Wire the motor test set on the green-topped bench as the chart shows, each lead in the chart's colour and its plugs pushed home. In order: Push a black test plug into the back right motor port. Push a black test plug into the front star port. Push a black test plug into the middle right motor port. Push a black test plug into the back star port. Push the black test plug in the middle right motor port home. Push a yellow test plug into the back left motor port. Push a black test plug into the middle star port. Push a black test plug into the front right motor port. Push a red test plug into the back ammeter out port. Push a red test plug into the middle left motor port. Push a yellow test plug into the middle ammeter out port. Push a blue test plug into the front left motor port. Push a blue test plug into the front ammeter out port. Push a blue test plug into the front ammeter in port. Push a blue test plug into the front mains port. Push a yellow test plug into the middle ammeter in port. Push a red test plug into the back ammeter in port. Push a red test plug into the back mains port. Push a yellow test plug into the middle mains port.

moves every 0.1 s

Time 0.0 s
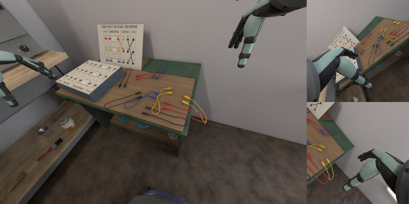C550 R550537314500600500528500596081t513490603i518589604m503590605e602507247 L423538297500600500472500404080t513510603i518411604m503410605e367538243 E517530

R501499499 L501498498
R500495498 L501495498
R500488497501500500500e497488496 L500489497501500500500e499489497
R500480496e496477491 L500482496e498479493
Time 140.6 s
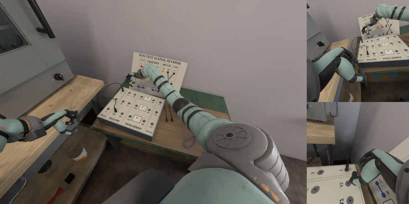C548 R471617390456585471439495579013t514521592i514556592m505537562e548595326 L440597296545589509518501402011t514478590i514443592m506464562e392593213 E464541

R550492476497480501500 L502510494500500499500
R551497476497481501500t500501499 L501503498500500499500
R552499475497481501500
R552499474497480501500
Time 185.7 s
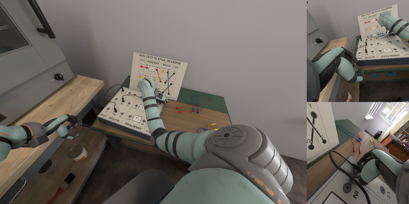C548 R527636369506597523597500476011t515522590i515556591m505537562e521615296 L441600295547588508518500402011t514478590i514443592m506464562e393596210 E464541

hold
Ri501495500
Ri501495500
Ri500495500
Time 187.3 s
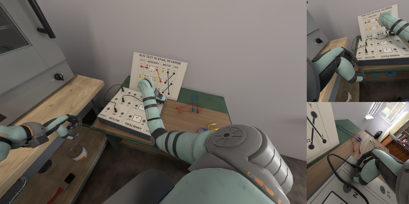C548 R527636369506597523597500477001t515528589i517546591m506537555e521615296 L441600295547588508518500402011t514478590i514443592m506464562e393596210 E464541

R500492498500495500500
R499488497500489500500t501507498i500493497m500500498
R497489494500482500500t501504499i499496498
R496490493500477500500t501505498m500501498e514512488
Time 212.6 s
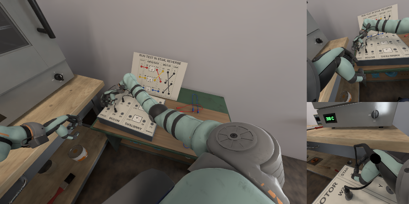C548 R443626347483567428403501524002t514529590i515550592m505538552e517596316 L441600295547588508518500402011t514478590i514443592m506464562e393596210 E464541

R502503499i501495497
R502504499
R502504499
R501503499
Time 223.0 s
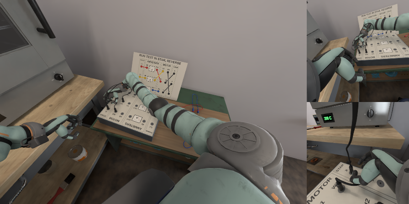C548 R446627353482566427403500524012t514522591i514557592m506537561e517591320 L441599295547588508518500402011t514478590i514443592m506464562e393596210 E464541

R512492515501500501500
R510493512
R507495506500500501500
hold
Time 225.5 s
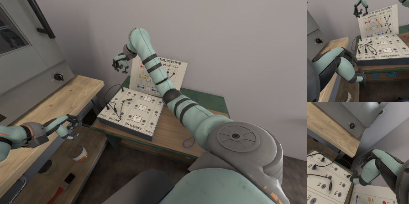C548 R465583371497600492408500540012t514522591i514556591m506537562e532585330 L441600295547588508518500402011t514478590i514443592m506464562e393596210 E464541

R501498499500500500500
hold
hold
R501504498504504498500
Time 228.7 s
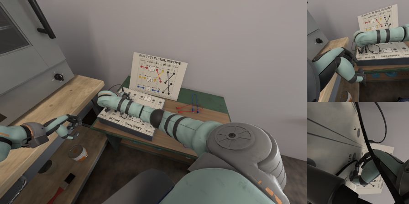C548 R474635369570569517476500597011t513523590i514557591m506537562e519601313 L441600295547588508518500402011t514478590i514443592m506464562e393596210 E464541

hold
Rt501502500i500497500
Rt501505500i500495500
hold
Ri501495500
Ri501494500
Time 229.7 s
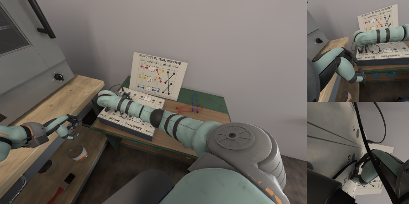C548 R474635369570570517476500597008t514525590i514554593m506537562e519601313 L441600295547588508518500402011t514478590i514443592m506464562e393596210 E464541

hold
Ri501494499
Ri501493499
hold
Rt501502499i501496498
Rt501506498i502493496m500500498
Rt501510496i502489494m500500497
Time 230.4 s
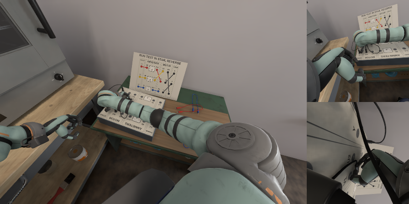C548 R474635369570570517477500597007t515525589i515553592m506537562e519601313 L441600295547588508518500402011t514478590i514443592m506464562e393596210 E464541

Rt501509497
Rm500500497
hold
Ri502491497m500500497
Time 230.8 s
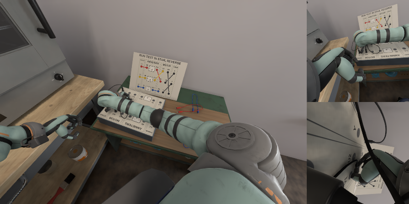C548 R474635369570570517477500597002t515529589i515550591m506537558e519601313 L441600295547588508518500402011t514478590i514443592m506464562e393596210 E464541

Rt501506497i502490496
Rt501507497m500500497
hold
R501499498
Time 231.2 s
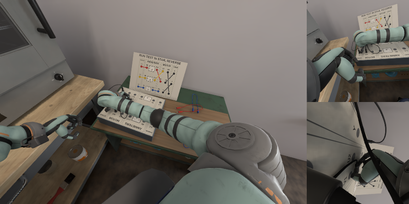C548 R474635369570570517477500597002t515529589i516550591m506537555e519601313 L441600295547588508518500402011t514478590i514443592m506464562e393596210 E464541

R501488498m500501498e500497504
R500473498
R499458498500499502500t500505498i501493497
R498452497499498504500t500506497i501492496
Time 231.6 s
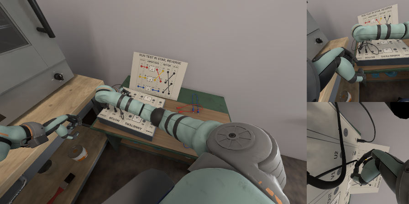C548 R474624368568571517476500597002t515529589i516549592m506538553e519600313 L441599295547588508518500402011t514478590i514443592m506464562e393595210 E464541

R496462497496494511500t500507497i501491495
R495478496494490519500t501509496i501490494e516501508
R497489497492489522500e524504509
R499494498491488522500e527504508
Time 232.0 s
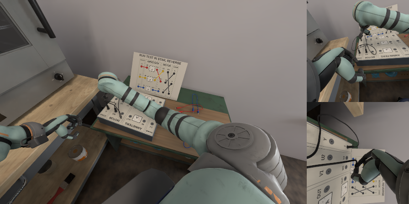C548 R471613367546587518463500593002t515529590i515549591m506538553e525601316 L441599295547588508518500402011t514478590i514443592m506464562e393596210 E464541

R500497498490488522500i502491495e528504507
R500498499489488522500
R499499499487488521500
R498499499486488521500
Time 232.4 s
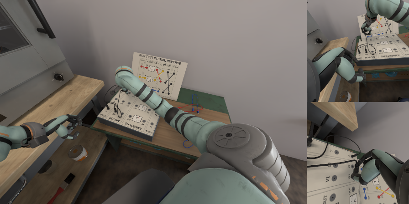C548 R469613366513599508446500584002t515529590i516549592m506538553e537604318 L441600295547588508518500402011t514478590i514443592m506464562e393596210 E464541

R498499500486488520500
R499499500485488520500
R499499500483488519500
R498500500483488518500
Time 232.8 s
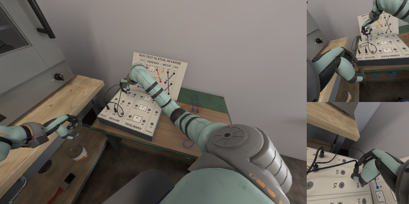C548 R467613366487598488433500574002t515529590i516549592m506538553e544605318 L441600295547588508518500402011t514478590i514443592m506464562e393596210 E464541

R497500500482488518500
R497501500481488517500
R497502499482488515500
R496505499483489513500t501506498i501494497
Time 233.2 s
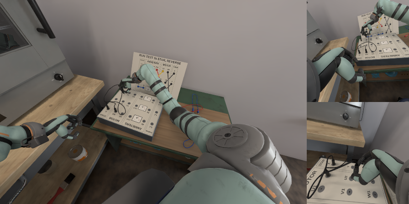C548 R465614365467583454418500558002t515529590i516549591m506538553e543603320 L441600295547588508518500402011t514478590i514443592m506464562e393596210 E464541

R496515499485492510500t501507497i501493496
R495524498489494507500t501508496i501492495
R496524497493496504500t501509496i501491495
R498517498496498502500
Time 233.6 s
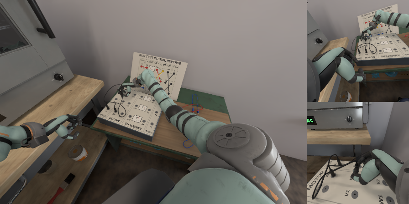C548 R462623364464568436413500549002t515529590i516549591m506538553e537602320 L441600295547588508518500402011t514478590i514443592m506464562e393596210 E464541

R499509498498499501500
hold
Rt501507497i501492496
Rt500504498i500495498
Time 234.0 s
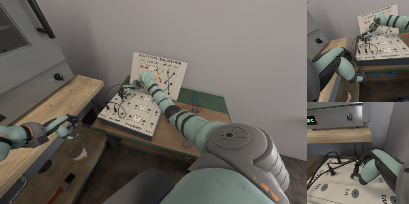C548 R462625364464567435412500548002t515529590i516549592m506538553e536601320 L441600295547588508518500402011t514478590i514443592m506464562e393596210 E464541

Rt500503498i500496498
R501499499501500498500
R502500500501500495500
R502502500501500495500
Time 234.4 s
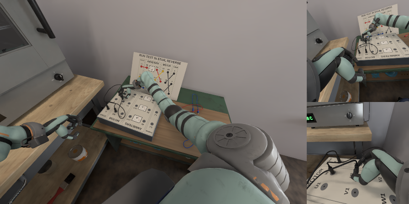C548 R462626364467568435412503548003t515528590i515549592m506538553e536601320 L441600295547588508518500402011t514478590i514443592m506464562e393596210 E464541

R501504499
R500504498
R500504498
R500503499
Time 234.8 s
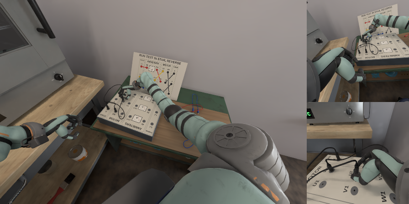C548 R462628364468569436412504548003t515528590i515549592m506538553e536601320 L441600295547588508518500402011t514478590i514443592m506464562e393596210 E464541

R501502499
R501502499
Rt500505498i501495497
Rt500506498i501494497
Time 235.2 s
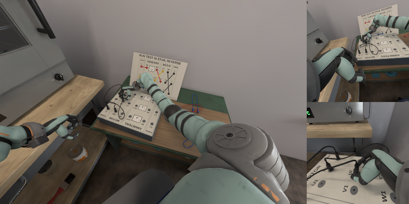C548 R462630364468569436412504548003t515528589i515549591m506538553e535601320 L441600295547588508518500402011t514478590i514443592m506464562e393596210 E464541

Rt501505498i501495497
Rt501506498i501494497
R501499498t501510496i502491495
R501501498t502515492i503486491m500500501
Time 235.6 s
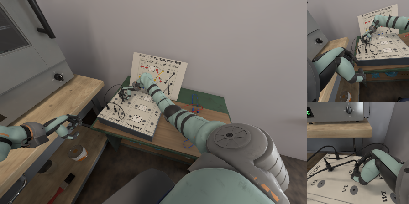C548 R462630364468569436412504548002t515528590i515549591m506538553e536601320 L441600295547588508518500402011t514478590i514443592m506464562e393596210 E464541

R502503498t502518490i504483489
R502504499
R502505499m500500499
R502504498
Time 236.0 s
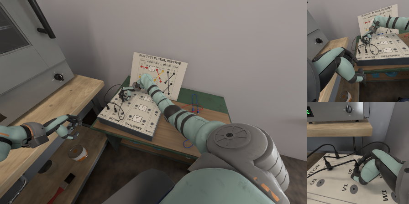C548 R462631364468569436412504548002t516529590i515549592m506538553e535601320 L441600295547588508518500402011t514478590i514443592m506464562e393596210 E464541

hold
hold
Rt502516490i504484489
R501501499t501508496i502491496
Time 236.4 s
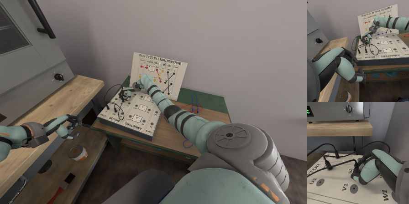C548 R462631364468570436412504548002t516529590i515549592m506538552e535601320 L441600295547588508518500402011t514478590i514443592m506464562e393596210 E464541

R501500499t499500500i500499500
R501499499t500499500i500501500
R501497498t499498500i499502500
R501494498t500497500i500503500
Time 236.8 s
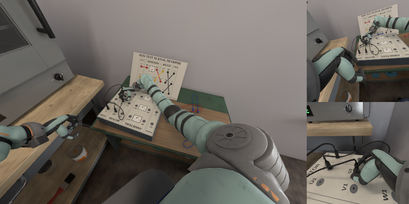C548 R462631364468569436412504548004t516527590i515550592m506538552e535601320 L441600295547588508518500402011t514478590i514443592m506464562e393596210 E464541

R500492498i500502500
R500490498i500502500m500500501
R500489498t499500501m500499504
R501491498m500500505
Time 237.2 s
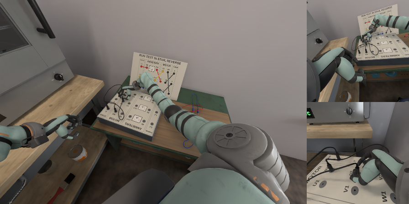C548 R462628364468570436412504548007t516525590i515553592m506538554e536601320 L441599295547588508518500402011t514478590i514443592m506464562e393596210 E464541

R501493499m500500505
Rm499500505
Rm499499504
Rm500499503
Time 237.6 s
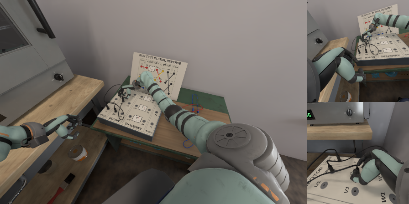C548 R462627364468569436412504548007t515526591i515553592m505537561e536601320 L441600295547588508518500402011t514478590i514443592m506464562e393596210 E464541

Rm500500502
hold
Rm500500501
R500499498t500505500i500495500
hold
R500500498i500495500
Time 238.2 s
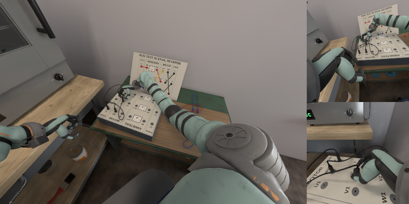C548 R462627363468569436412504548001t515530591i515549592m505536562e536601320 L441600295547588508518500402011t514478590i514443592m506464562e393596210 E464541

Rt500500499i500499500
R500499499t500502497i501495497m500500499
Rt501508495i502490494m500500497
R500500499t501509495i502490494
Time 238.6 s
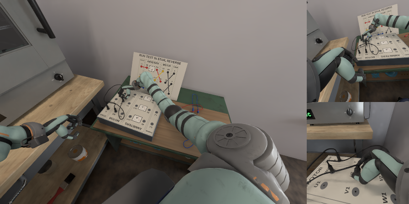C548 R462627363468569435412504548000t515531589i516545590m505536561e536601320 L441600295547588508518500402011t514478590i514443592m506464562e393596210 E464541

R501501499t501504499i501496498m500500497
R501502499i500497499m500500497
R501503500t500503500
R502504500m500500497
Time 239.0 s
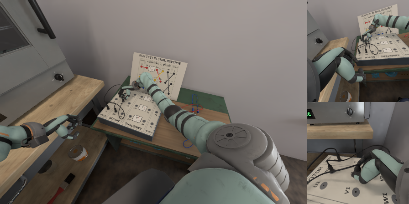C548 R462628364468570436412504548000t516533589i516543589m505536557e536601320 L441600295547588508518500402011t514478590i514443592m506464562e393596211 E464541

R502506500i500498500
R502507500t499502499i500499501m500500497
R502508500t499501500i500500502
R502509500i500501503m500501499
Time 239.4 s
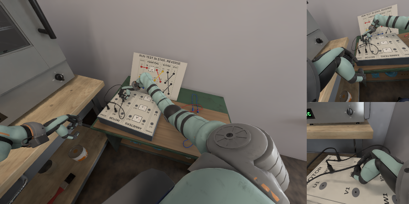C548 R461629365467570436412503548000t516532589i517541588m505537554e535601321 L441600295547588508518500402011t514478590i514443592m506464562e393596211 E464541

Rt499500500i499503503m500501501
R503509500t499500501m500500503
Rt498500501i499503504m500500503
Ri499503504m500500503
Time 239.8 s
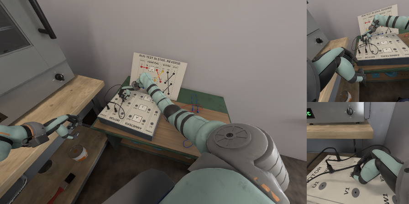C548 R461629365468570436412503548000t516531589i517541587m505537557e535601322 L441600296547588508518500402011t514478590i514443592m506464562e393596211 E464541

Rm500500502
hold
R503507499
R502505499t498498501i498507504m500500502
R501502499t498495501i498511504m500499503
R501500499t498494501i498512504m500499503
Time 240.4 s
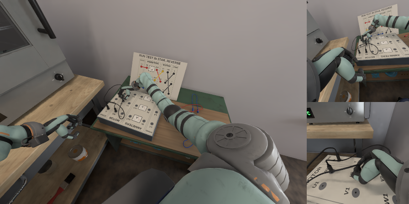C548 R461629364468570436412504548000t517530589i516546590m506537560e535601321 L441600295547588508518500402011t514478590i514443592m506464562e393596211 E464541

R501498499t498494502i499508502m500500502
Rt497495502
R501497498i500501500m500501501
R502495499t499499500
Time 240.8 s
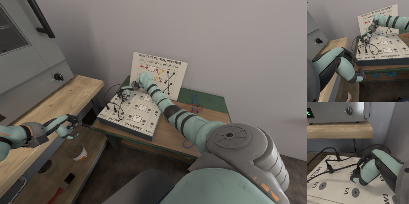C548 R461628363468569436412504548008t514524591i515554592m506536562e535601320 L441599295547588508518500402011t514478590i514443592m506464562e393596210 E464541

R502495499t500501500
R502495499
R502495499
R502496499e496500500
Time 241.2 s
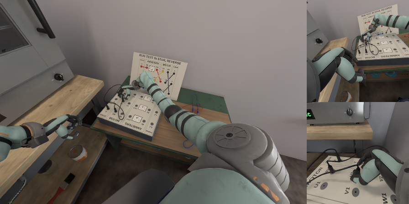C548 R462627363468570436412504548008t514525591i515554592m506537562e536601320 L441599295547588508518500402011t514478590i514443592m506464562e393596210 E464541

R502497499
R501498499
hold
hold
R500499499t500504499i500495500
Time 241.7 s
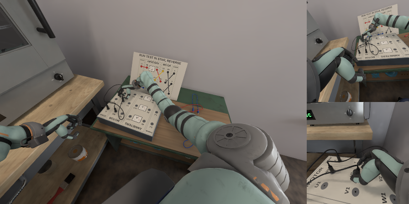C548 R462626363468569436412504548008t514525591i515554592m506537562e536601320 L441599295547588508518500402011t514478590i514443592m506464562e393595210 E464541

R500500500
R500500500i500495500
Ri500497500
R501499499t500501500
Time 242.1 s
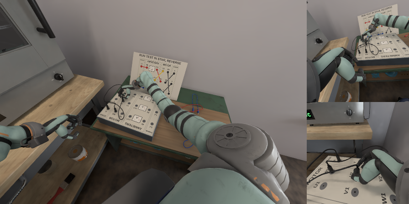C548 R462627364468569436412504548001t514529590i515549592m506537562e535601320 L441599295547588508518500402011t514478590i514443592m506464562e393595210 E464541

R501500499t501499499i501497498
R501502499t501504497i502493496m500500498
R501503498t501510495i502488493m500500497
R501503498t500511495
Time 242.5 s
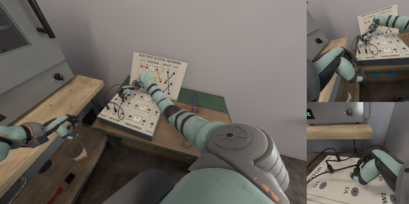C548 R462628364468569436412504548000t516530589i517544590m506537561e535601320 L441599295547588508518500402011t514478590i514443592m506464562e393596210 E464541

R501503499i501491494m500500497
R501504500t500508497i500493497
R502506501t500505499i500496499m500500497
R502508501t500503500i500497500
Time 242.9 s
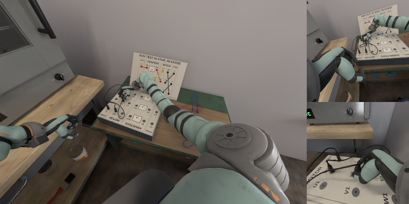C548 R461628364468570436412503548000t516533588i517541588m506537558e535601321 L441599295547588508518500402011t514478590i514443592m506464562e393596211 E464541

R502509500t499502500i499499501m500500497
R502509500t499500501
Rt499500501i499500502
Rt499499501i500501502
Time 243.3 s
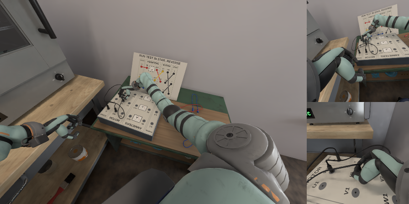C548 R461628365468570436412503548000t516532588i517541589m506537555e534601321 L441600296547588509518500402011t514478590i514443592m506464562e393596212 E464541

R504509500i499502502m500500502
R504509500t498499502m500500503
Ri499503503m500500503
Ri499506504
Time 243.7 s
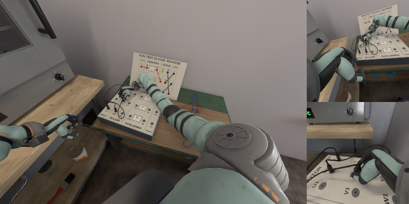C548 R461629365468570436412503548000t516530590i517540588m506537557e534601321 L441600296547588509518500402011t514478590i514443592m506464562e393596212 E464541

R503507500t499499501i499507504m500500502
R503504500t499498500i498510504m500499503
R502501500t499496500i498512504m500499503
R501499500t499496500i498511504m499500503
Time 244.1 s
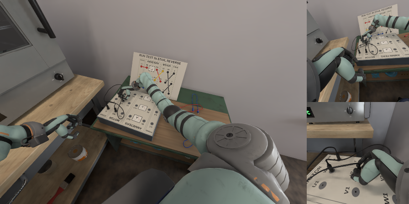C548 R461629364468570436412504548003t515527590i515550591m506536561e535601320 L441599295547588508518500402011t514478590i514443592m506464562e393596211 E464541

R500497499i498509502
Ri499503501
R502496498m500500501
R502495499i500499500
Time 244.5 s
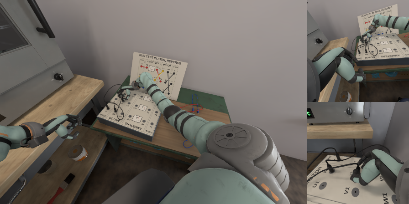C548 R462628363468570436412504548008t515525590i514555592m505536562e535602320 L441599295547588508518500402011t514478590i514443592m506464562e393595210 E464541

R502495500
R503495501
R503496500
R502496499
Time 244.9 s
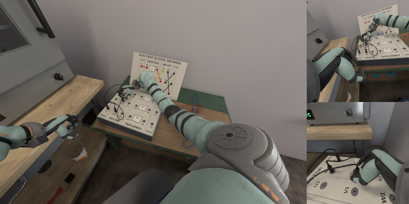C548 R462627364468569436412504548008t515525590i515554592m505536562e536601320 L441599295547588508518500402011t514478590i514443592m506464562e393595210 E464541

hold
R501498499
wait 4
R500499499t500503500i500496500
R499500499t500504500i501495500
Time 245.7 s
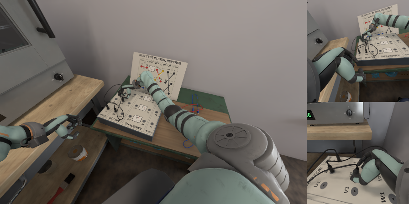C548 R462627364468569436412504548007t515526590i515553592m505536562e536601320 L441599295547588508518500402011t514478590i514443592m506464562e393595210 E464541

R500500499i501495500
Ri500496500
R501499499t500501500
R501500499i500499500
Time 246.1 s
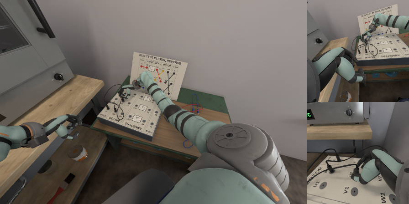C548 R462627364468569436412504548001t515529591i515549592m505536562e535601320 L441599295547588508518500402011t514478590i514443592m506464562e393595210 E464541

R500501499t501505497i502493496m500500499
R500502499t501510494i502488492m500500497
R501503499t500506496i501492495
R502503499i499494496m500500497
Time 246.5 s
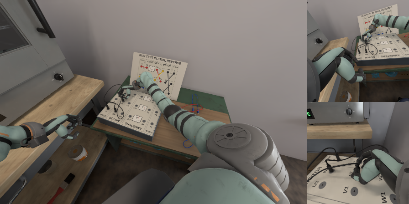C548 R462628364468569436412504548000t516530589i518546591m505536561e535601320 L441599295547588508518500402011t514478590i514443592m506464562e393596210 E464541

R503504500m500500497
R503506501t500506499i501494498
R504507502t500506498i501494498m500500497
R504508502t500507498i501493498
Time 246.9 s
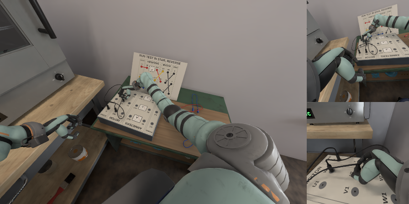C548 R462628365468570436412503548000t516531588i517544589m505536557e535601321 L441600295547588509518500402011t514478590i514443592m506464562e393596211 E464541

R504509501t500508497m500500497
Rt499506498i500494498
Rt499505499i500495499m500501498
Rt499504499i500496499
